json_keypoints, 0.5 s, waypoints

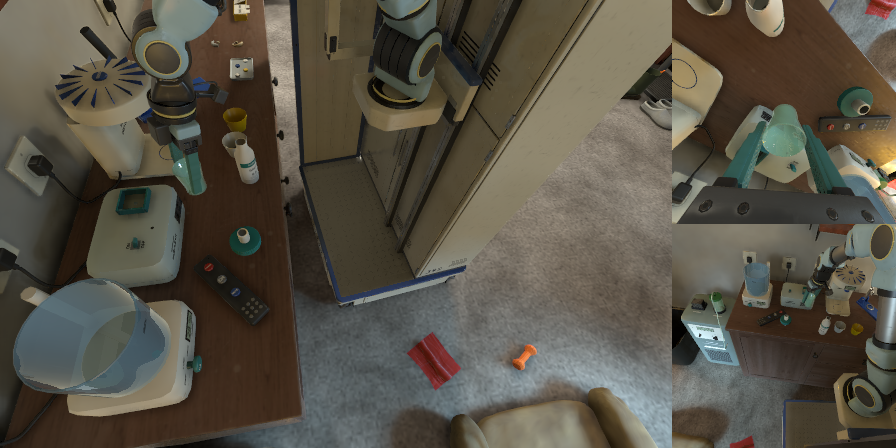R 317 -625 136, 9 -18 -98, 89 45 0, 51. Camera 783 -483 627, -51 18 -84, 27 96 5
{"arm": {"points": [305.7, -603.3, 253.6, 285.2, -640.8, 136.0, 348.3, -609.0, 136.1]}}

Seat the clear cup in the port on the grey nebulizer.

{"arm": {"points": [296.7, -709.6, 262.7, 284.5, -747.7, 145.3, 337.5, -713.9, 145.6]}}
